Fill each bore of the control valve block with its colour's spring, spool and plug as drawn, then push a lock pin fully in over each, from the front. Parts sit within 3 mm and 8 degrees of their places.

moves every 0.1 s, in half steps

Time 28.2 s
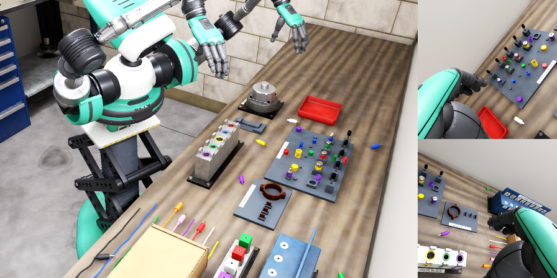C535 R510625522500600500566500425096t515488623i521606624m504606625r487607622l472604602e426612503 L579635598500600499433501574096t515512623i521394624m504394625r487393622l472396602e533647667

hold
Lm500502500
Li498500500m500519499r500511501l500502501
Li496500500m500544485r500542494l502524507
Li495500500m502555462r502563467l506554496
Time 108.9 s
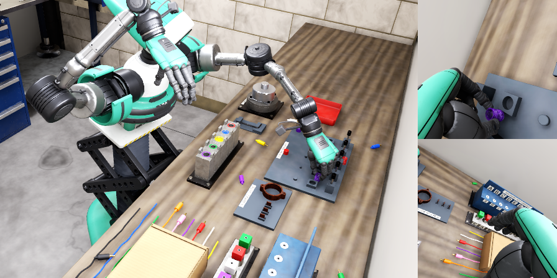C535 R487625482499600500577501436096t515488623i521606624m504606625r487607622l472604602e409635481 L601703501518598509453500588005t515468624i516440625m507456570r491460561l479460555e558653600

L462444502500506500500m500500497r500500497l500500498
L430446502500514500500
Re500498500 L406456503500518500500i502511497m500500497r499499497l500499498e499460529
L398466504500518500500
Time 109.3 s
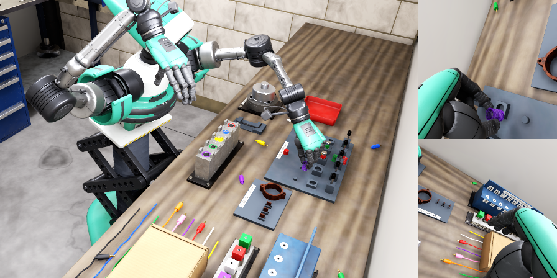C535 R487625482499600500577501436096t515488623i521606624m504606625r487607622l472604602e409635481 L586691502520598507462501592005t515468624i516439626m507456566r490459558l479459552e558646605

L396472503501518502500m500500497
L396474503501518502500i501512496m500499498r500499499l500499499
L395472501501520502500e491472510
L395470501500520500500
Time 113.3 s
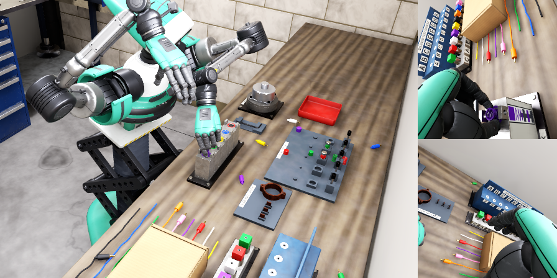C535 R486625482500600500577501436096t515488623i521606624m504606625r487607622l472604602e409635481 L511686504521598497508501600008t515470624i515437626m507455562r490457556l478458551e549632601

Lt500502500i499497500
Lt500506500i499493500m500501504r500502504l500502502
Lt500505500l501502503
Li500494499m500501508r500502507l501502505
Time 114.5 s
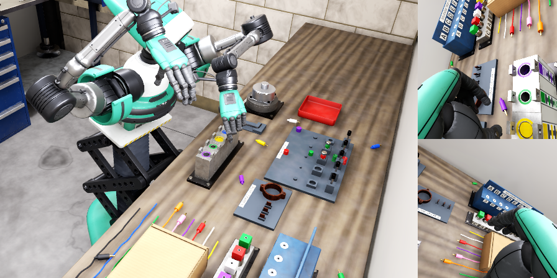C535 R487625482499600500577501436096t515488623i521606624m504606625r487607622l472604602e409635481 L529680517518598498492503600019t515477624i515429625m506457573r490459566l478460559e555632620

L582514564500466504500
L582516564498464505500
L585520567499464507500
L588522568499466507500e506528575
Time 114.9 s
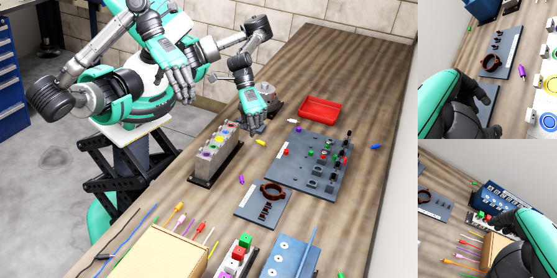C535 R486625482500600500577501436096t515488623i521606624m504606625r487607622l472604602e409635481 L548684533513599501464504593019t515477624i515429625m506457574r490459566l479460559e559637635

L588522570498468505500e502530575
L586522569498470505500e499532572
L586522569500470504500
L586522569500470504500
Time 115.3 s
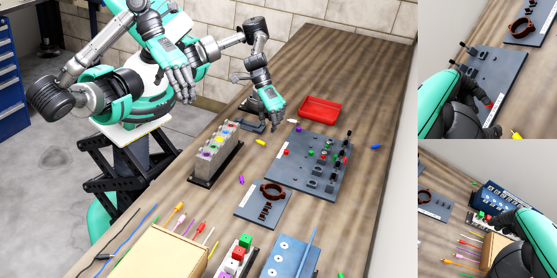C535 R486625482500600500577501436096t515488623i521606624m504606625r487607622l472604602e409635481 L567689547508600501444504583019t515477624i515429625m506457574r490459566l479460559e559644651

L588524568498470505500
L588524568498468505500
L586522569500468504500e486526546
L586522569500470504500
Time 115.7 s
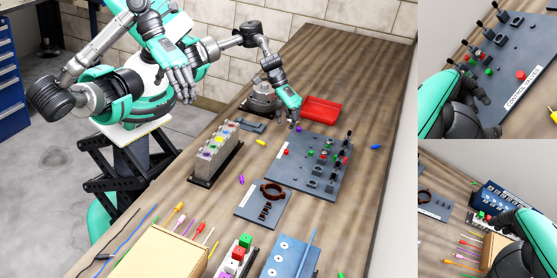C535 R487625482500600500577501436096t515488623i521606624m504606625r487607622l472604602e409635481 L585694562504600501427502568019t515477624i515429625m506457574r490459566l479460559e557652662

L585522567498470505500
L579526563498472505500
L567528553499476503500
L541530531500486500500
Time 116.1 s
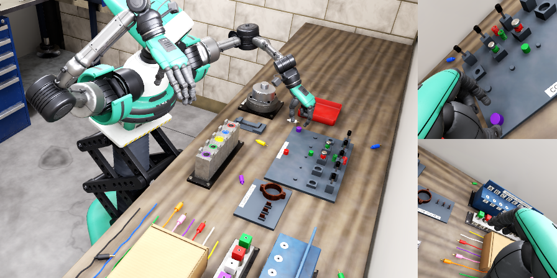C535 R487625482500600500577501436096t515488623i521606624m504606625r487607622l472604602e409635481 L599698573500600500416500555019t515477624i515429625m506457574r490459566l479460559e554658669

L515528511
L501516502
hold
L497500499500500500500
hold
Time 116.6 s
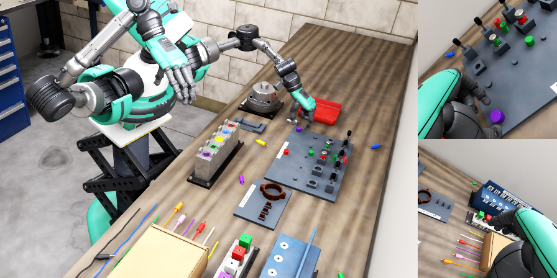C535 R486625482500600500577501436096t515488623i521606624m504606625r487607622l472604602e409635481 L601702574500600500415500553019t515477624i515429625m506457574r490459566l479460559e554659669

L500500500t500497500i500503500
L500508500t500495500i500506500
L498518501
L498518501t500496500i501506500
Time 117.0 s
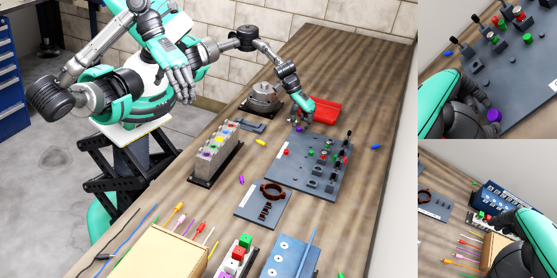C535 R486625482500600500577501436096t515488623i521606624m504606625r487607622l472604602e409635481 L601704574500600500415500553013t515473624i515434626m506457574r490459566l479460559e554660669

L500510500t500496500i501506500
Lt500496500i501506500
Lt500496500i500506500
Lt500498499i500503499
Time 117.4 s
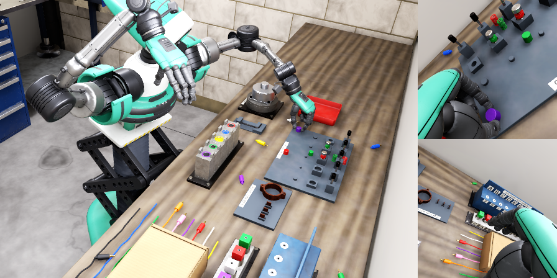C535 R486625482500600500577501436096t515488623i521606624m504606625r487607622l472604602e409635481 L601706574500600500415500553007t515470625i516439626m506457574r490459566l479460559e554660669

Lt500493498i501509497m500500499r500500498l500500499
Lt501487496i502514495m500500497r500500497l500500497
Lt501485496i502514495
L497496499t502484495i503514495m500500497r500500497l501500497
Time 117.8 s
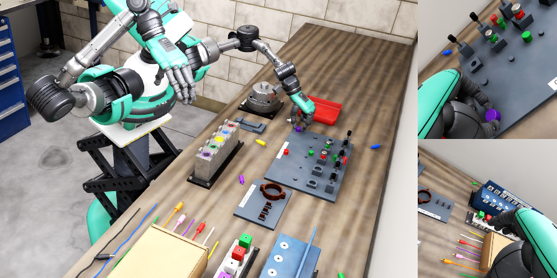C535 R487625482500600500577501436096t515488623i521606624m504606625r487607622l472604602e409635481 L601706574500600500415500553006t515469624i516441625m506457571r490460563l479460557e554660669

L494476496500502500500m500500497r500500497
L484456487500506500500m500500497l500500498
L456454466500518500500i501515495m500500497r500500497l500500498e503476486
L428464443500530500500e508472477
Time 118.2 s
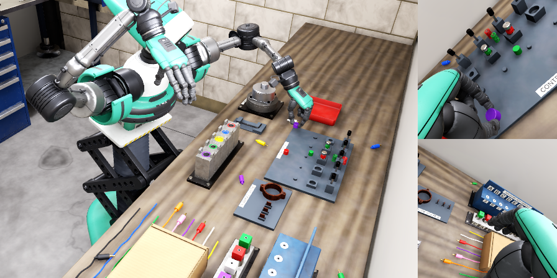C535 R487625482499600500577501436096t515488623i521606624m504606625r487607622l472604602e409635481 L595698569500600500420500560005t515469624i516440626m507457567r491460560l479460554e555657668

L414468431500536500500m500500497r500500497l500499498e511472470
L412470430500538500500e512470465
L412472430498538501500m500500497r499499498l500499498
L412472430499538503500
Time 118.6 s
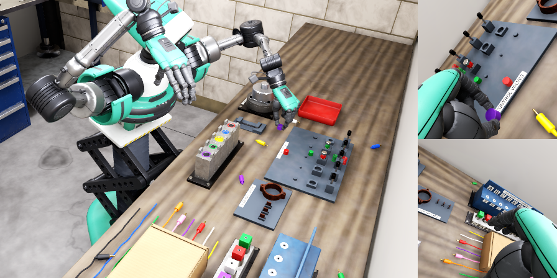C535 R486625482500600500577501436096t515488623i521606624m504606625r487607622l472604602e409635481 L579693556501600500437501577005t515469624i515440626m507456565r490460558l479459552e557651661

L412470430501538502500
L412470430500538500500m500499499r500499499l500499499e511468442
L412470430498538501500e507464441
L413470429498536501500e504466436
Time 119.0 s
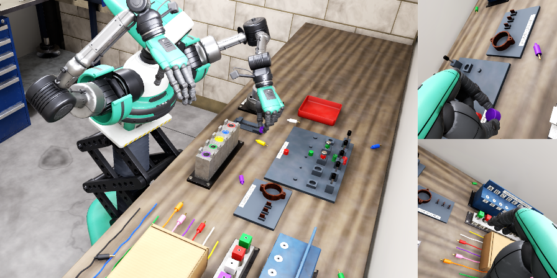C535 R487625482499600500577501436096t515488623i521606624m504606625r487607622l472604602e409635481 L560687542501600500460500592006t515469624i515440626m507456563r490458556l478458551e559644649

L413470429498538501500r500498499e504472429
L414474431499538503500e503478426
L417474432498540501500e499480427
L421478437498540501500e497486428
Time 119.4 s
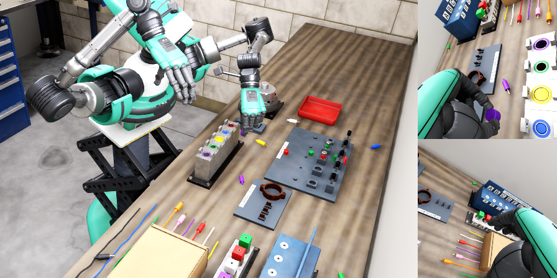C535 R486625482499600500577501436096t515488623i521606624m504606625r487607622l472604602e409635481 L539681525501600500491500600006t515469624i515440626m507455563r490457556l478458551e560639634

L425480442500538500500
L428482443498536501500
L423488438498530501500
L417492434498524501500e478490418
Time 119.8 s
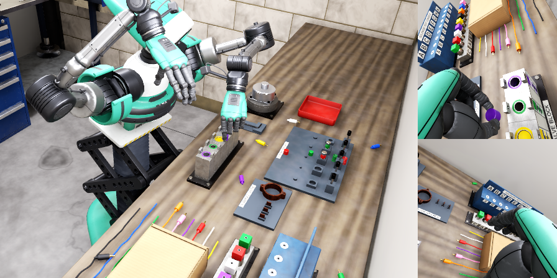C535 R487625482499600500577501436096t515488623i521606624m504606625r487607622l472604602e409635481 L523678513500600500515500599006t515469624i515440626m507455563r490457556l478458551e558638618

L418506436500524500500e475496417
L431518446500526500500e480508428
L459528467498518501500e492516458
L485530489e500514485
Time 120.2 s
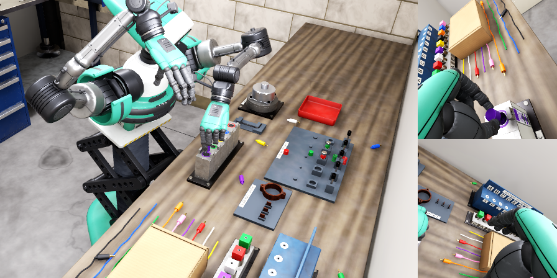C535 R486625482500600500577501436096t515488623i521606624m504606625r487607622l472604602e409635481 L511681503501600501529499596006t515469624i515440626m507455563r490457556l478458551e554638603

L498520501e502504499
Le501500502
hold
hold
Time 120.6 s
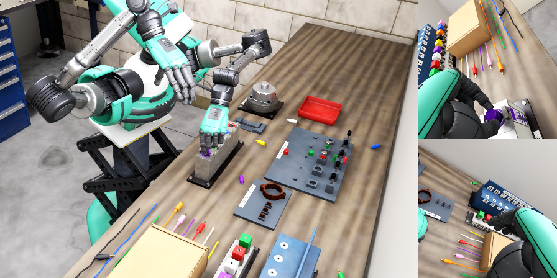C535 R486625482500600500577501436096t515488623i521606624m504606625r487607622l472604602e409636481 L511684503500600500530500596006t515469624i515440626m507455563r490457556l478458551e554639603

L502502499
L501508502
L501512502
L501514502
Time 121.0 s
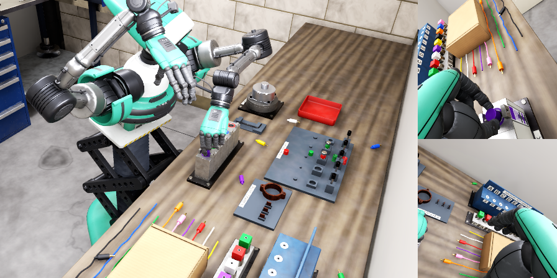C535 R486625482500600500577501436096t515488623i521606624m504606625r487607622l472604602e409635481 L511685503500600500529500596006t515469624i515440626m507455563r490457556l478458551e555640603

L500510500t501486496i503516494
hold
hold
L498502501
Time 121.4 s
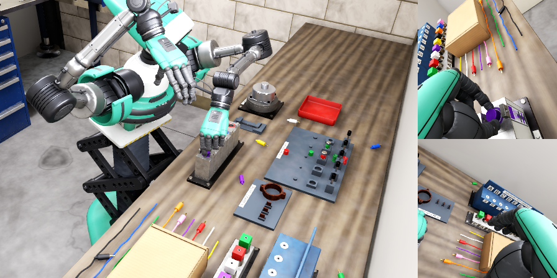C535 R486625482500600500577501436096t515488623i521606624m504606625r487607622l472604602e409635481 L511686503500600500529500596006t515469624i516441625m507455563r490457556l478458551e555640603

hold
hold
L500500500t501489497i502511496
L500498500t500496499i500504499
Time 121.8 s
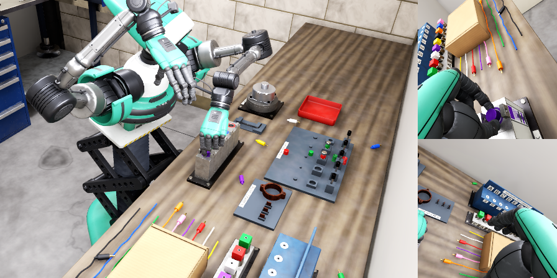C535 R486625482500600500577501436096t515488623i521606624m504606625r487607622l472604602e410636481 L511686503500600500529500596006t515469624i516440625m507455563r490457556l478458551e555640603

Lt500501500i500499500
Lt500501500
Lt500502500i500498500
Lt500502500
